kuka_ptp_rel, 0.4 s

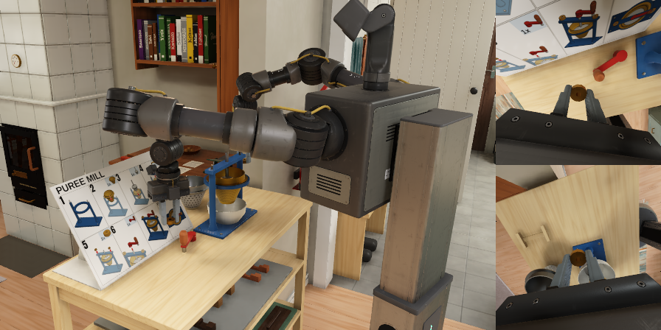R joints 107 3 -124 69 -65 28 -127, 622 -101 187, 0 0 -100, -97 -25 0, 27. L joints 103 47 -116 112 -72 2 140, 475 341 132, 0 0 -100, -23 -97 0, 27. Torso joints 810. Base. Camera -494 978 680, 68 -67 -32, -70 -72 1

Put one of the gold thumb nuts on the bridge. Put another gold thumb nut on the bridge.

R: PTP_REL {A1 9.93, A2 -3.76, A3 -0.36, A4 3.79, A5 0.30, A6 8.37, A7 -18.13}
R: GRIP(0.0)
L: PTP_REL {A1 7.16, A2 -9.84, A3 0.38, A4 -0.49, A5 -0.02, A6 8.07, A7 8.98}
L: GRIP(17.0)
